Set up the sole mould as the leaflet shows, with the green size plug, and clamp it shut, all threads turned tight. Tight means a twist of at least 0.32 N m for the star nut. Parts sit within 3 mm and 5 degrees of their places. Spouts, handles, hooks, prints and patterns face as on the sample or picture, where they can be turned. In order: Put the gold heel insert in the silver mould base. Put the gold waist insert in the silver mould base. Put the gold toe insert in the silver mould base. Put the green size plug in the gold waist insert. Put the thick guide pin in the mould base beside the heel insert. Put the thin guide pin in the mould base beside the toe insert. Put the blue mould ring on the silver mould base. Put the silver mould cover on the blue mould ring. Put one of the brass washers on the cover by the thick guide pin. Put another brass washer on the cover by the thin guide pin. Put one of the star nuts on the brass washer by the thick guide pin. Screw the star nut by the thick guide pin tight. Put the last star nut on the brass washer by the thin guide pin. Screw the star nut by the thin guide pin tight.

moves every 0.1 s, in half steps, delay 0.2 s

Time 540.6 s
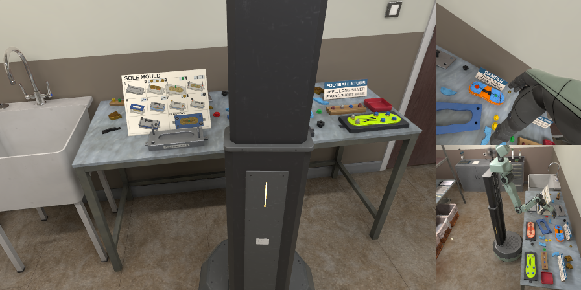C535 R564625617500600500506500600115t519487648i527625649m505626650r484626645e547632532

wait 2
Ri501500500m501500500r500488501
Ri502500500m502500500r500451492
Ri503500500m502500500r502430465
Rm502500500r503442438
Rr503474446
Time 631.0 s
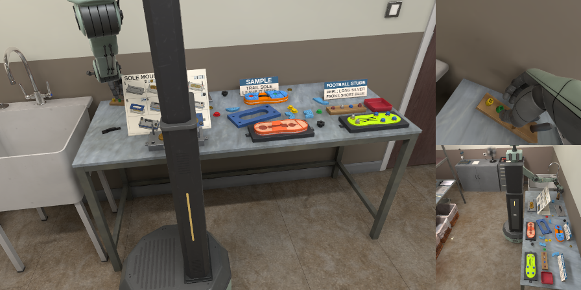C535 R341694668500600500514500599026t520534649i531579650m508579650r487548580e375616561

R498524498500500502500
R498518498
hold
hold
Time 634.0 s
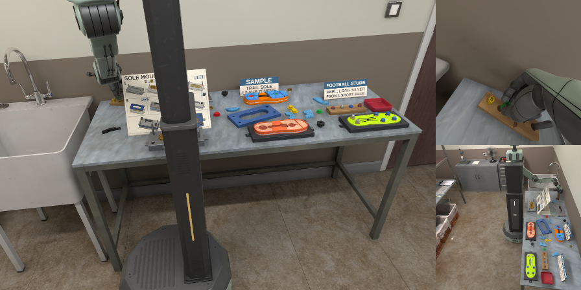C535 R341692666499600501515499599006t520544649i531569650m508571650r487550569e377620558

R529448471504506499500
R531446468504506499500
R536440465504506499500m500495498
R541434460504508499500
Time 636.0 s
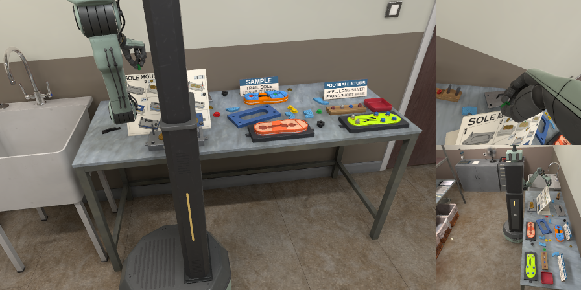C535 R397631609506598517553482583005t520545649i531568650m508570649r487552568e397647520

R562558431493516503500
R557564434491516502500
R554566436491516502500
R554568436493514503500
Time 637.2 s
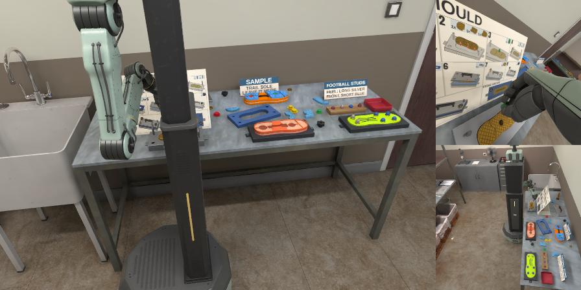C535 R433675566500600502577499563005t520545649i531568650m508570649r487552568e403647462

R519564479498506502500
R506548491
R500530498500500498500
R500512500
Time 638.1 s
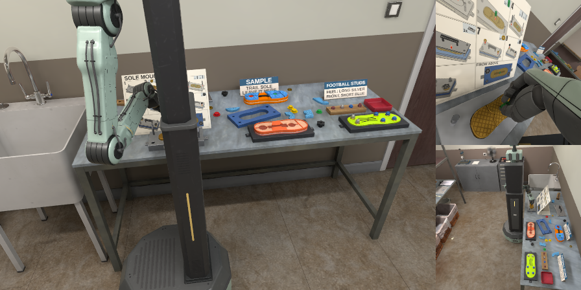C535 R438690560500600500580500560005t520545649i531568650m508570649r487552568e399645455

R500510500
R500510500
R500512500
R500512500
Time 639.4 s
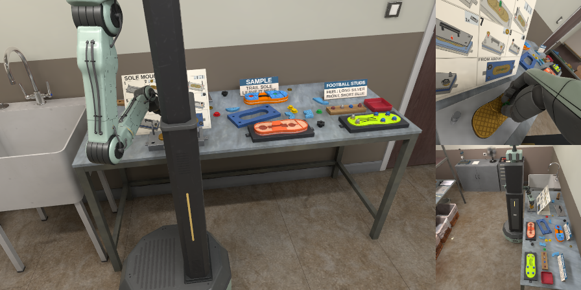C535 R438695560500600499580501560006t520544649i531569650m508570649r487552568e399645455

Rt500499500i500501500m500501500
Ri500502500m500502500
Rt500495500i500506500m500506500r500500501
Rt500490500i500509500m500510500r500498505
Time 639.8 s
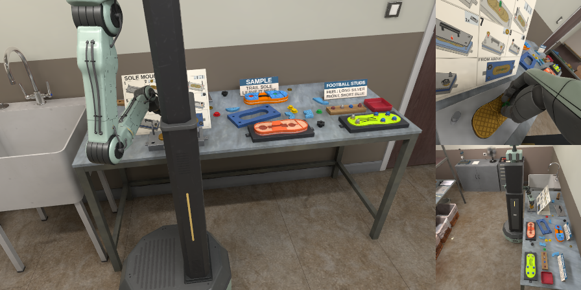C535 R438695560500600499580501560009t519543649i531570650m508572650r487552568e400645455

Rt500489500i499509500m500507500r500499506
Rt500491500i499507500m500502501r500499506
Rt500496500m500498501r500499506
Rt500503500m501500500r500498506
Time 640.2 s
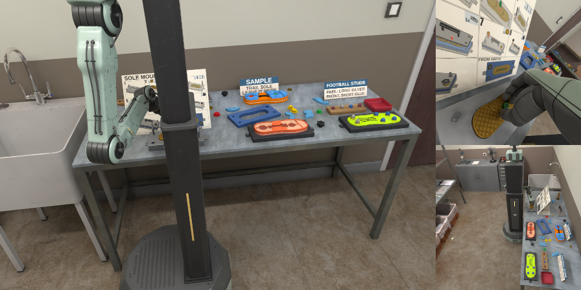C535 R438695560500600499580501560027t519533649i530579650m508581650r487551573e399645455

Rt501510499i500497500m500499499r500498503
Rt501514497i500494499m500497498r500500497
Rt501513497i500493499m500495498
Ri500495499m500496499
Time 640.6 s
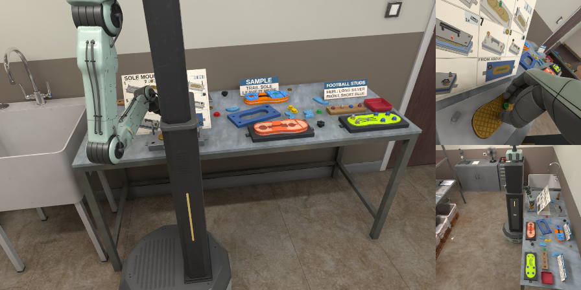C535 R438695560500600499580501560023t520537648i530580650m508579649r487548579e400645455

R500496500t499491502i501502501m500501501r500499504
R500490500t499487503
R502486500
R500480500t500496501m500501501
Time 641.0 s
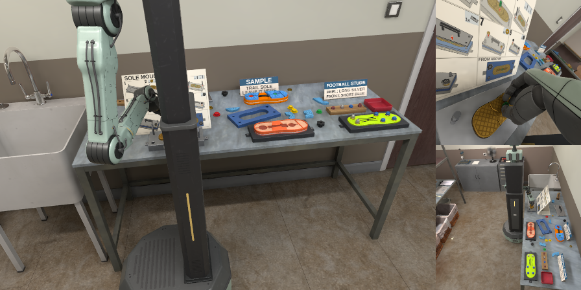C535 R438694560500600499580501560016t520541647i531576649m508576649r487548578e400645455

R500478500
R500480502t500501500
R500488500
R500494500
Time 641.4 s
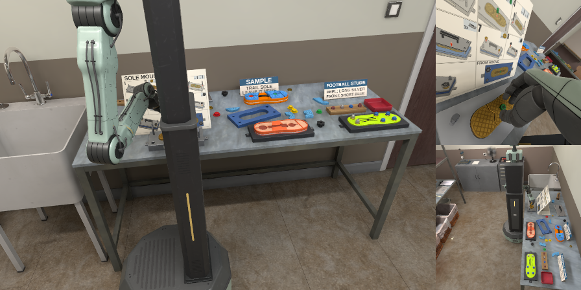C535 R438690560500600499580501560025t519534649i531578650m508578650r487548579e400645456

hold
hold
hold
R500486502500498500500t500499500i500501500m500501500
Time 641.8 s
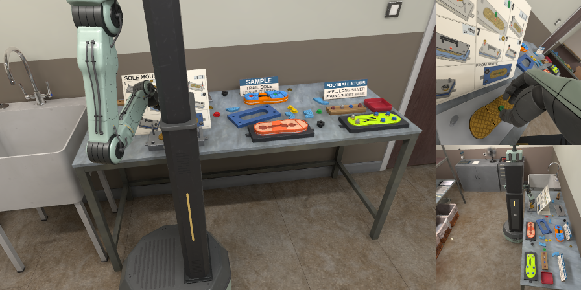C535 R438689560500600499580501560024t519534649i531578650m508578650r487548579e400645456

R496470507500494500500
R491454525502490500500
R483442543502486500500
R478430557504484501500
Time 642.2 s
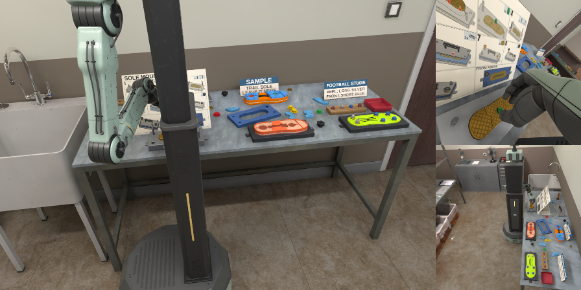C535 R437683563500600499577500563026t519533649i531579650m508579650r487548580e400646458

R474424564504484501500
R471422568504484499500
R471424570506484499500
R471424570506484501500
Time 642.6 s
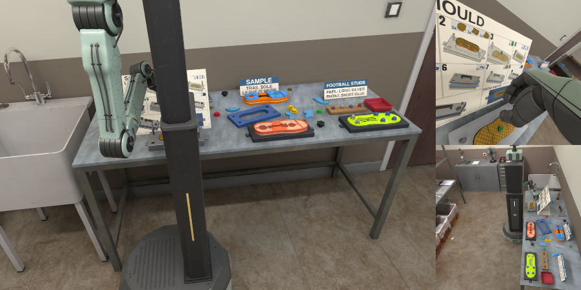C535 R432667576501600502569498572026t519533649i531579650m508579650r487548580e405650474

R471424570504482501500
R473424570504482501500
R473424572506484501500
R468430573506484501500
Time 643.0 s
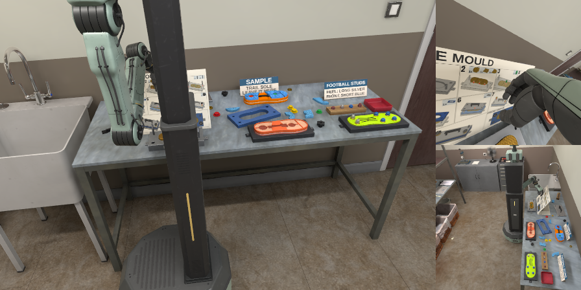C535 R425650592500600506559495581026t519533649i531579650m508579650r487548580e407651497

R464436574504486503500
R459446579504490503500
R454460584504492501500
R445478586
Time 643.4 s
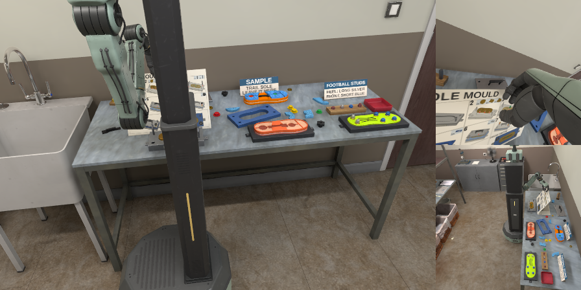C535 R417635609498600509551493586026t519533649i531579650m508579650r487548580e407647521

R439496587502502500500
R438518583500508500500
R437536577498512500500
R438552571498514500500
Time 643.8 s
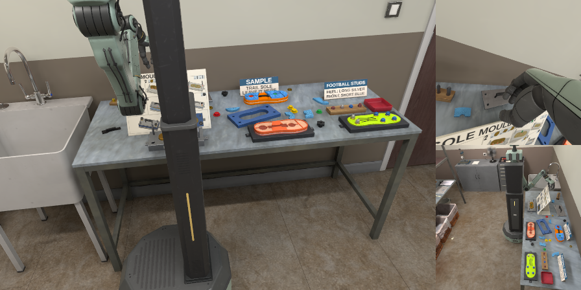C535 R404634628498600509551493586026t519533649i531579650m508579650r487548580e401641535

R439562565498518500500
R441570559498520500500
R441572555498520502500
R444572552498518502500
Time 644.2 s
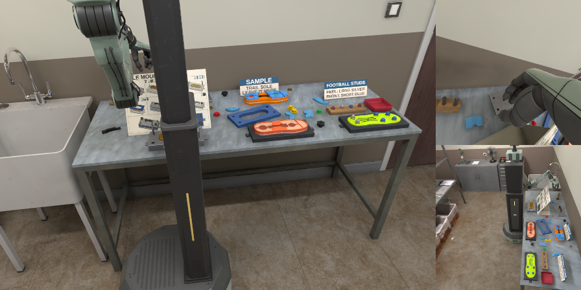C535 R391647643500600506562496579026t519533649i531579650m508579650r487548580e394637542

R448570550498518500500
R453564547498518500500
R456560542498516502500
R461556539498514502500
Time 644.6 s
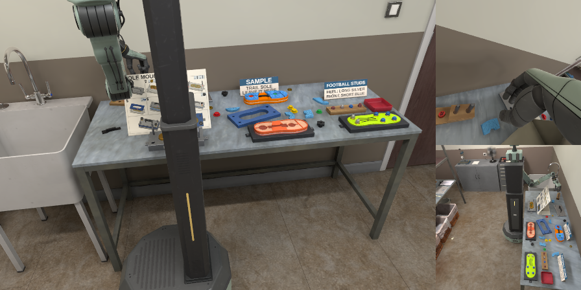C535 R379661654500600502572498569026t519533649i531579650m508579650r487548580e386630550

R464552535498512502500
R469548532500512502500
R476546526500510500500
R485540515
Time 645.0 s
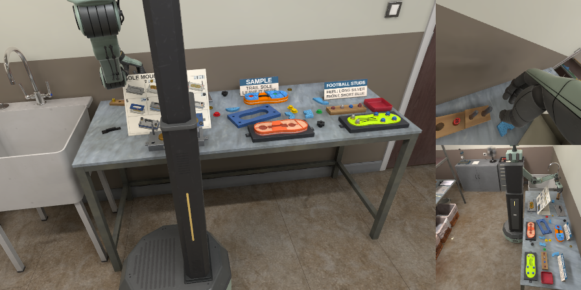C535 R371672662500600499578501562026t519533649i531579650m508579650r487548580e380620560

R493528505
R500514500
hold
R502500498500502502500
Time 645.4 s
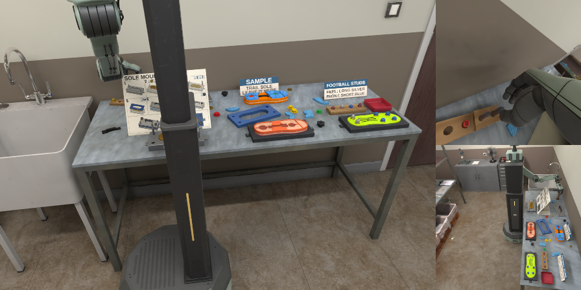C535 R368678664500600499580500560026t519533649i531579650m508579650r487548580e378616563

hold
R500500500500500500500
R500504498
R499508496
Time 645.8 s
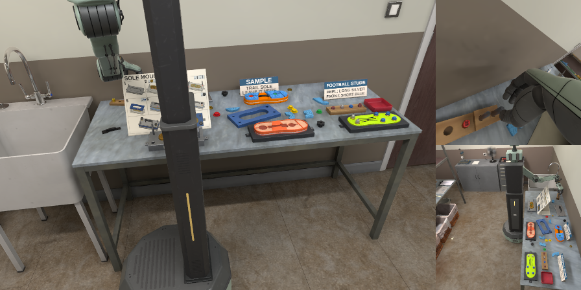C535 R369678664499600499580501560026t519533649i531579650m508579650r487548580e378616563

R497516495500500498500
R496526497
R498532500
R500534500
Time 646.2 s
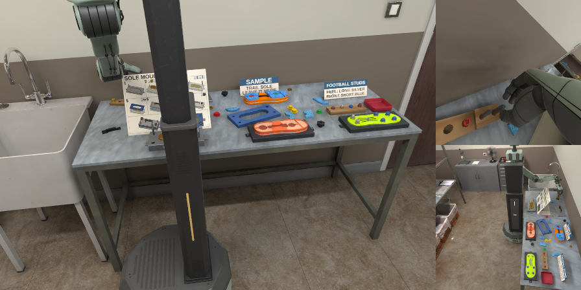C535 R368682663500600499580500560026t519533649i531579650m508579650r487548580e378616562

R500530500
R500520498
R500512498
hold
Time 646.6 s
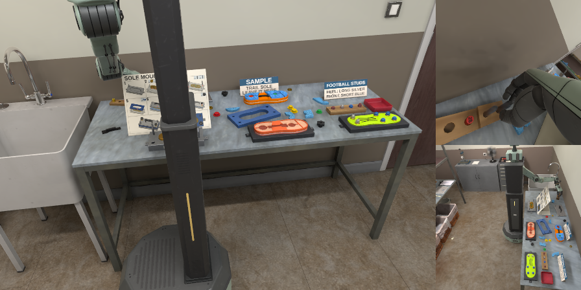C535 R368688663500600499580500560026t519533649i531579650m508579650r487548580e377615563

hold
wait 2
Rt500504500i500497500m500496500
Rt500506500i500495500m500495500
Rt500506500i500495500m500494500
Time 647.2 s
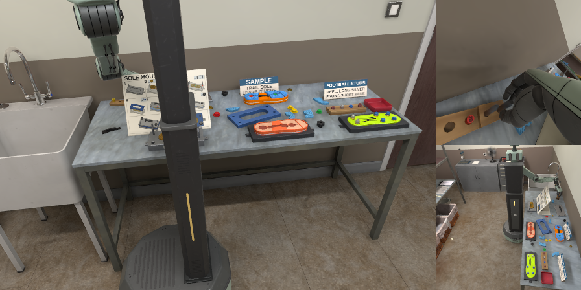C535 R368689663500600499580500560025t519534649i531578650m508578650r487548580e377615563

Rt500506500i500495500m500494500
Rt500505500i500495500m500494500
Rt500505500i500495500m500494500
Rt500501500i500494500m500494500
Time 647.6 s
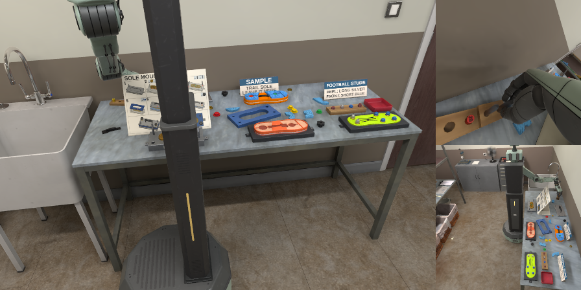C535 R368689663500600499580500560010t520541649i531571650m508570650r487548580e377615563

Rt500504499i499498500m500498499
Rt501510496i499497498m500497497r500500498
Rt501517494i499496497m499495496r500500496
Rt501517494i499493497m499493496
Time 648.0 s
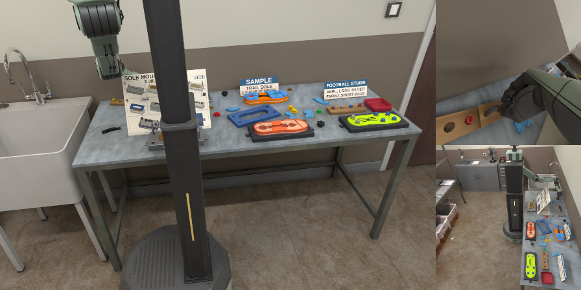C535 R368689663500600499580500560007t520542649i531569650m508568650r487548579e377615563

Rt501515495r500500496
Rr500500497
Rr500500497
Rr500501497
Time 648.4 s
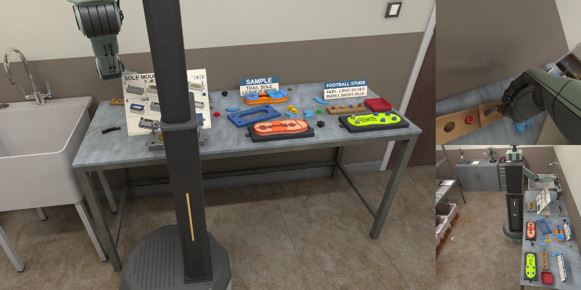C535 R368689663500600499580500560005t520544648i531570650m508568649r487548574e377615563

hold
Ri498492497r500501497
R500498500
Rr500501497
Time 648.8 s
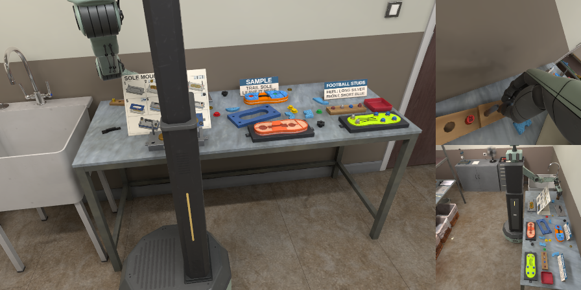C535 R368689663500600499580500560005t520544648i531570650m508568649r487549571e377615563

hold
hold
R500484500r500502499
R500468500
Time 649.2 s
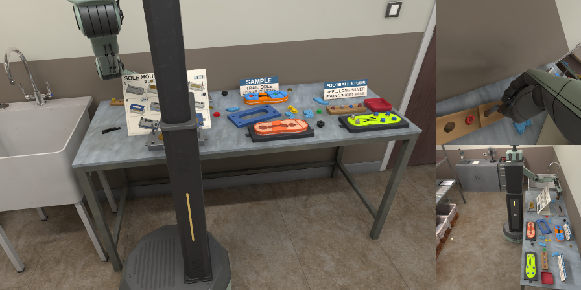C535 R368689663500600499580500560005t520544648i531569650m508568649r487550568e377615564

R500448498
R500428498
R500410498
R501402494
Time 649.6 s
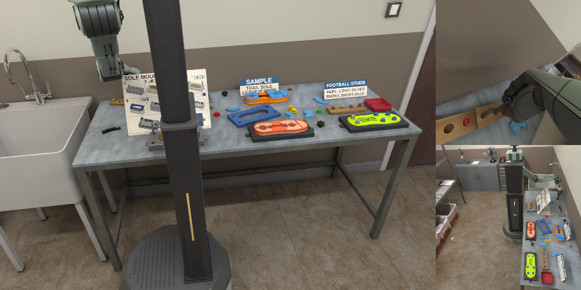C535 R368678663500600500580500560005t520544648i531569650m508568649r487552567e378617562

R503400486
R508404473
R513424450500502500500
R516448432
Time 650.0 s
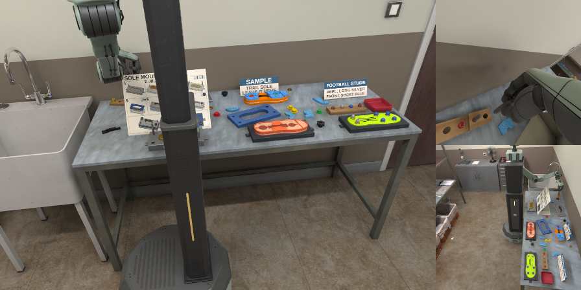C535 R369657660500600500580500560005t520544648i531569650m508568649r487552567e379619560

R520488426
R519528428
R513558450
R504572480
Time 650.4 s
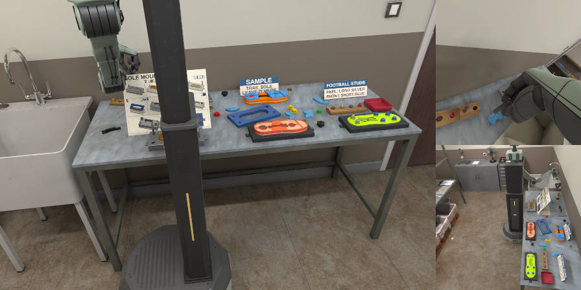C535 R373653645500600501580500559005t520544648i531569650m508568649r487552567e382629550

R500564498
R500544500
R500522498
R500506498
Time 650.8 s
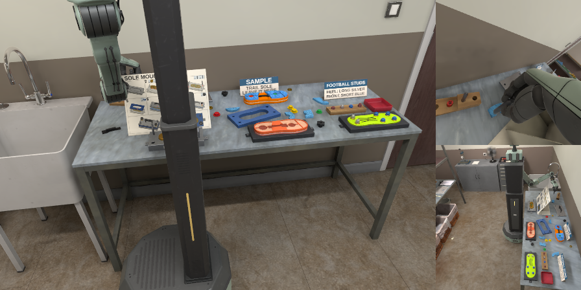C535 R374666643500600500580500559005t520544648i531569650m508568649r487552567e384633545

hold
hold
hold
R500492500e500492502
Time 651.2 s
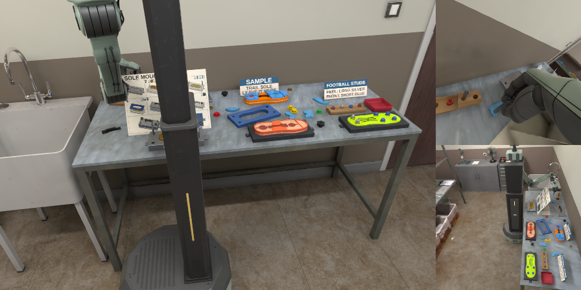C535 R374667642500600500580500559005t520544648i531569650m508568649r487552567e384633544

R500476500e500478502
R500460500e500464502
R500454498e500458502
R500458498e500458500
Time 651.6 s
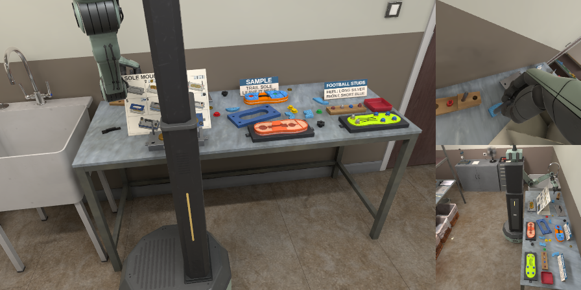C535 R373663643500600500580500559005t520544648i531569650m508568649r487552567e384629545

R500468500e500464500
R500484500e500480500
hold
hold
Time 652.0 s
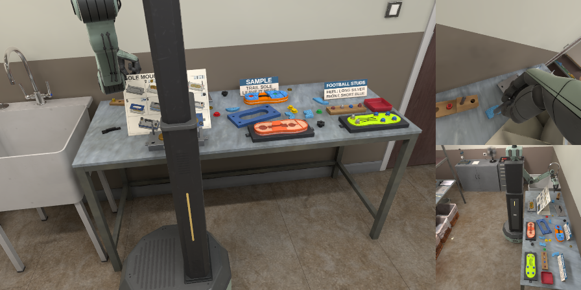C535 R374656643500600500580500559005t520544648i531569650m508568649r487552567e384622545

hold
hold
R500482500
R500464500t500514496i498491497m500494498
R500440500
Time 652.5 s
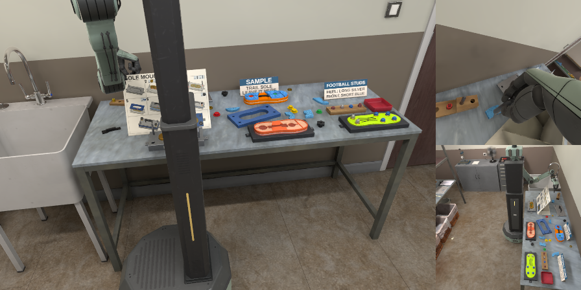C535 R374656642500600500580500559005t520544648i531569650m508568649r487552567e384622545

R503420496498498498500
R510406484501490496500
R517404469503480495500
R526414454504472493500
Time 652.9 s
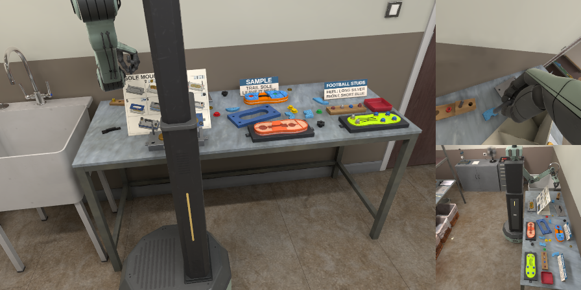C535 R374641642501600500580499561005t519544649i531569650m508568650r487552567e383620547

R532428445506466491500
R535444440506464489500
R536454438506464489500
R540468427506468491500
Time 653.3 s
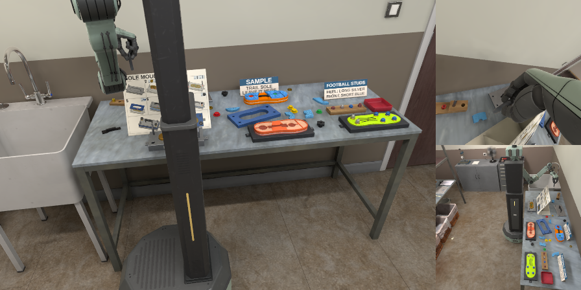C535 R380623632506600506564492577005t518544649i531569650m508568650r487552567e386625540

R545484411506472493500
R547506404503482495500t502514495
R543526403
R538544406498502500500
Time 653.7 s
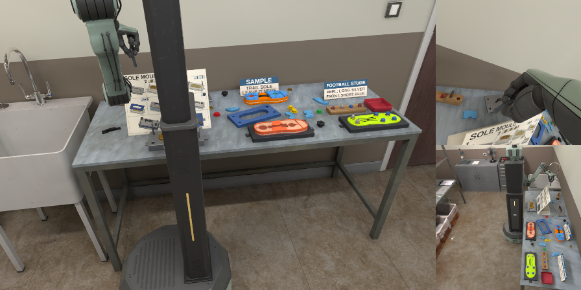C535 R389618615510599513544484588005t518544649i531569650m508568650r487552567e394633525

R533556411496508501500
R530564414495514503500
R529568418493518503500
R529570420493522505500
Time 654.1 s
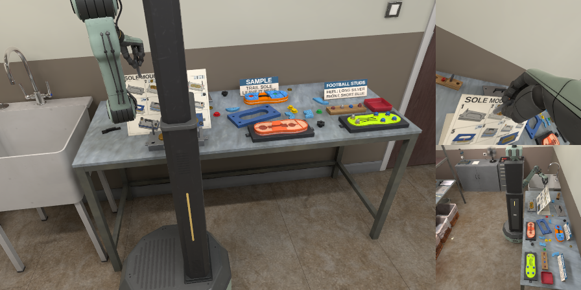C535 R397628595510599512546485587005t519544648i531569650m508568650r487552567e403640502

R527570422493522505500
R527572422493522505500
R527572422495522505500
R525572421495520505500
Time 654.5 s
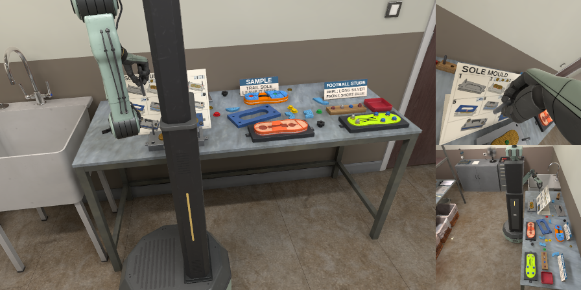C535 R403643577508599506560490579005t519544648i531569650m508568650r487552567e411640479

R525572421495520505500
R526574426494520507500
R525576430494520507500
R521574439497518505500t503514496m500493497
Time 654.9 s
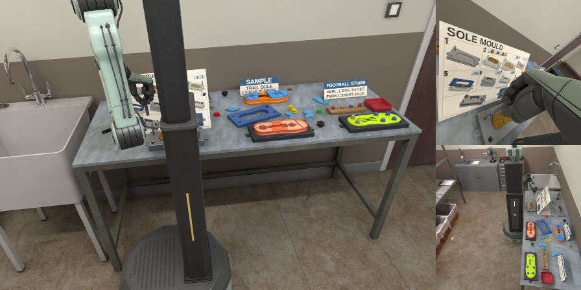C535 R409660560504600502572495569005t519544648i531569650m508568650r487552567e421634459

R516568454497512504500
R507554475498506502500
R502538492
R500520500
